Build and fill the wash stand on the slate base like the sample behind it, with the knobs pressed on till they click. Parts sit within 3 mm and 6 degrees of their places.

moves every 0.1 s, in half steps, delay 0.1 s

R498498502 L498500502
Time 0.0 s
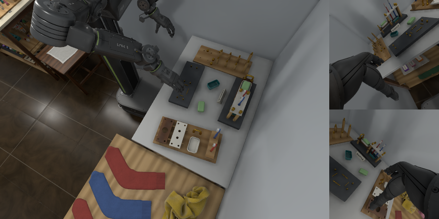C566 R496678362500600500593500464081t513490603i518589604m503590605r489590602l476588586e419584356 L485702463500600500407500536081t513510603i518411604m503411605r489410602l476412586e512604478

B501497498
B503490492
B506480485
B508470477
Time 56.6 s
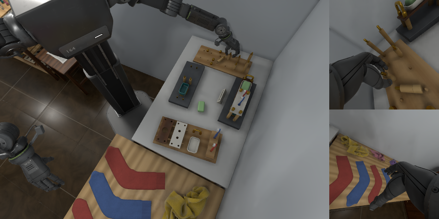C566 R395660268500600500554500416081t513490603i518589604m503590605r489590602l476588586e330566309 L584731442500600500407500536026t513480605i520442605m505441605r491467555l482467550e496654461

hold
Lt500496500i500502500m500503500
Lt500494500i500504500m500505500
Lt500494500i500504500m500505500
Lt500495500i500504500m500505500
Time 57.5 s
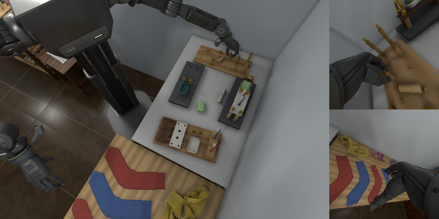C566 R395660268500600500554500416081t513490603i518589604m503590605r489590602l476588586e330566309 L584731442500600500407500536011t513473605i520449605m505449606r491467555l482467550e497655460

Lt500495499i500501500m500503499
Lt501489498i500501499m500505499r500500499l501500499
Lt501487497i499502499m500506499r500500497l501500498
Lm500506498
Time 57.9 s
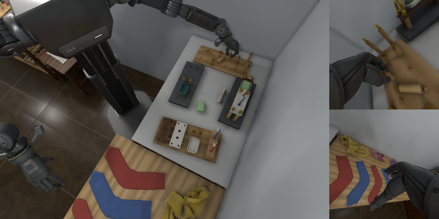C566 R395660268500600500554500416081t513490603i518589604m503590605r489590602l476588586e330566309 L584731442500600500407500536010t513472605i520450606m505449606r491467555l482467550e497655460

Lt501490497i499504498l500500498
Li499505498r500500498l500500498
Lm500507497r500500498
Lr500500498l501500498
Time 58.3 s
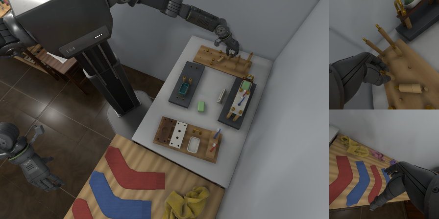C566 R395660268500600500554500416081t513490603i518589604m503590605r489590602l476588586e330566309 L584731442500600500407500536009t513471605i520450605m505449606r492467552l482467547e497655460

Lr500500498
L498496500r500500498l500500498
L498490500t500489497r500499498
L498484502
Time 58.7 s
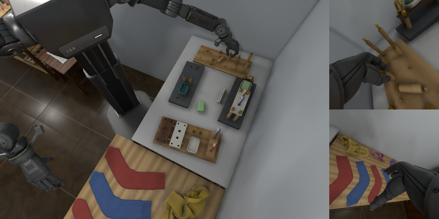C566 R395660268500600500554500416081t513490603i518589604m503590605r489590602l476588586e330566309 L584731442500600500407500536009t513471605i520450605m506449606r492467550l482467545e497655460

L498476502t500489496r500499499l500499499
L492470499500496500500t500488496m499507497r500499499
L483464495500492500500l500499499
L459464486500486500500r500499499l500499499
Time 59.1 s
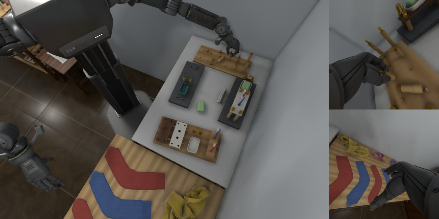C566 R395660268500600500554500416081t513490603i518589604m503590605r489590602l476588586e330566309 L584728442500600500407500536009t513471605i520450605m505449606r492466548l482466544e496654462

L434466479498480500500t501488496i499505498m500508496
L408470469498472500500t501487496i499506498r500499499
L389472464500464500500
L380474459500456500500t500487496
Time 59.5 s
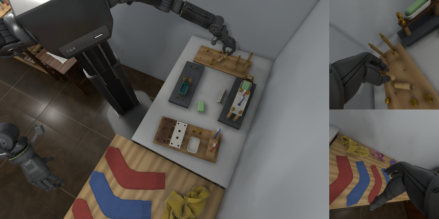C566 R395660268500600500554500416081t513490603i518589604m503590605r489590602l476588586e330566309 L575723439500600500403500526009t513471605i520450605m505450605r492465547l481465543e486655470

L376478460500454500500
L375484458500452500500
L373490458500454500500
L382498459500458500500e393540453
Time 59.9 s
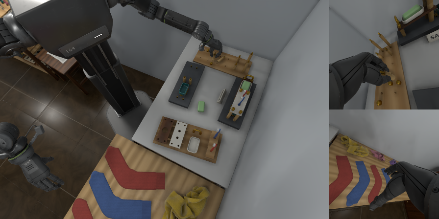C566 R394660268500600500554500416081t513490603i518589604m503590605r489590602l476588586e330566309 L554719432500600500400500501009t513471605i520450605m505450605r492464547l481465543e465665468

L394504463498464502500e421520475
L418514471498474502500e452504492
L444522481498482502500e476498502
L470524491500490502500e490498502
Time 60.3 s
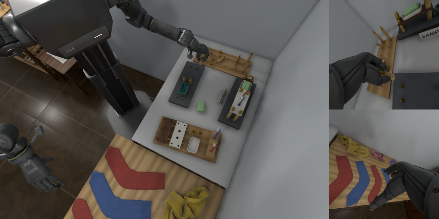C566 R394660268500600500554500416081t513490603i518589604m503590605r489590602l476588586e330566309 L536719426500600500402500479009t513471605i520450605m505450605r492464547l481465543e450669463

L487520496e498500500
L496512501
L498506500
hold
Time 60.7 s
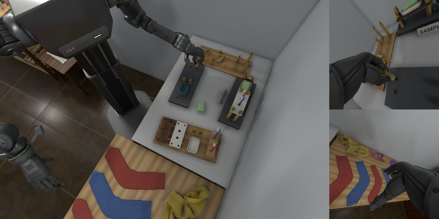C566 R394660268500600500554500416081t513490603i518589604m503590605r489590602l476588586e330566309 L533722425500600500403500474009t513471605i520450605m505450605r492464547l481465543e449669463

hold
hold
L500500502
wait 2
L498500502500500498500
L498502502e501496508
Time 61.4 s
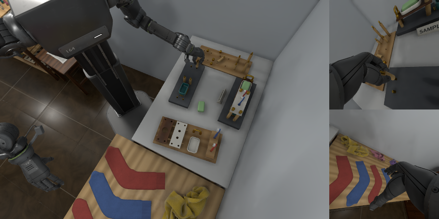C566 R394660268500600500554500416081t513490603i518589604m503590605r489590602l476588586e330566309 L533723424500600500403500474009t513471605i520450605m505450605r492464547l481465543e449669463

L498504502501500496500e506492513
L498508502e511492516
L498512502e510492512
L498514502i499504499m500508496
